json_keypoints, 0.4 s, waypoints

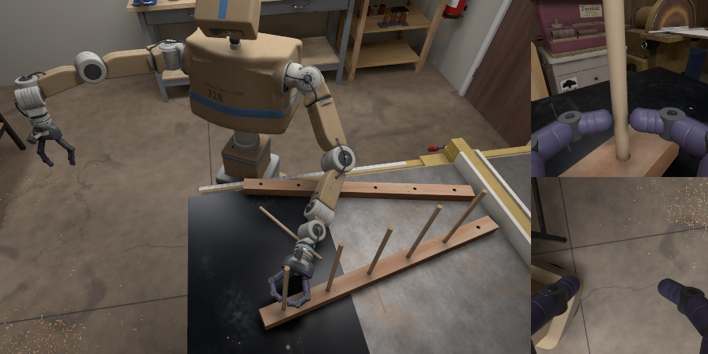R 525 -481 145, 24 17 -96, 32 -94 -9, 65, tips 0 -41 146, 0 41 147. L 700 421 79, 100 -4 -9, -4 -100 1, 12, tips 0 16 129, 0 -13 130. Base. Camera 1028 514 987, -61 -25 -75, -36 93 -2
{"right": {"points": [496.5, -501.2, 259.8, 511.4, -440.4, 148.8, 538.8, -521.0, 141.3], "thumb": [0.0, -41.5, 145.6], "index": [0.0, 40.6, 146.7]}, "left": {"points": [580.5, 425.7, 89.2, 699.3, 404.7, 78.6, 700.5, 437.1, 78.5], "thumb": [0.0, 15.8, 129.3], "index": [0.0, -13.2, 130.3]}, "base": [0.0, 0.0, 0.000]}

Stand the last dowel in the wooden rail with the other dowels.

{"right": {"points": [496.1, -501.0, 260.1, 510.9, -440.1, 149.1, 538.4, -521.1, 141.6], "thumb": [0.0, -41.6, 145.6], "index": [0.0, 40.9, 146.7]}, "left": {"points": [544.1, 427.5, 108.1, 662.7, 400.9, 97.5, 664.4, 444.5, 97.2], "thumb": [0.0, 20.5, 129.9], "index": [0.0, -19.7, 130.3]}}
